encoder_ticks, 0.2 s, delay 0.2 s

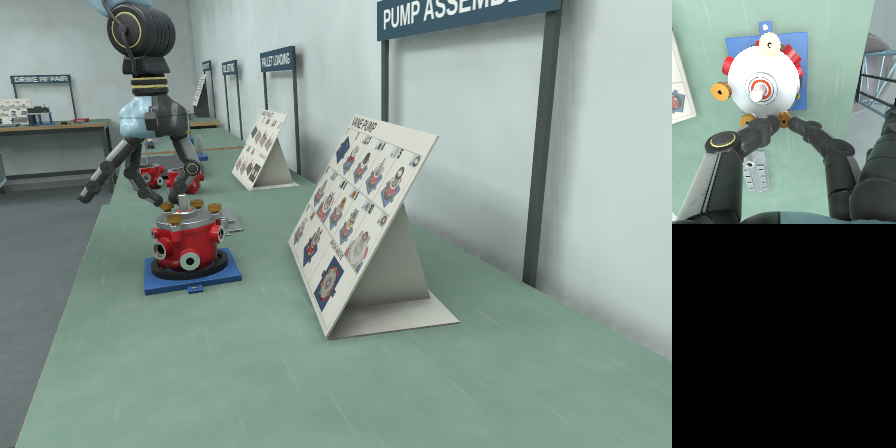R joints -24 18 -45 137 24 32 151, 468 -125 141, 1 0 -100, -98 20 -1, 9, tips 0 -17 176, 30 126 155, 0 15 177, -30 126 155. Torso joints 528. Base. Camera 378 -1063 338, 40 87 -28, 91 -42 -2
1780,2248,1537,3605,2321,2412,3768,9,0,-17,176,30,126,155,0,15,177,-30,126,155,528,0,0,2048

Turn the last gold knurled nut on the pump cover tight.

1803,2242,1562,3605,2307,2408,3687,6,0,-17,176,30,126,156,0,13,179,-30,125,156,528,0,0,2048
